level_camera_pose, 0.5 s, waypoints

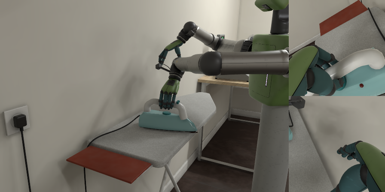R 154 194 1445, 0 100 0, -99 0 -10, 96, tips 15 -12 123, 21 106 124, 4 106 125, -13 107 122, -28 104 102. L 95 365 1173, -12 99 6, 40 0 92, 2, tips 16 -38 123, 24 -58 125, 4 -52 124, -13 -55 121, -28 -66 109. Camera 1356, 0 26 97, 100 0 0
R538548611500600500401500490096t500500500i500500500m500500500r500500500l500500500 L524591543488599506540500592002t500500500i500500500m500500500r500500500l500500500

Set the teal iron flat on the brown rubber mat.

R539548611 L524588543488599506540500592000t504463480i495522489m501507496r501506497l501504499
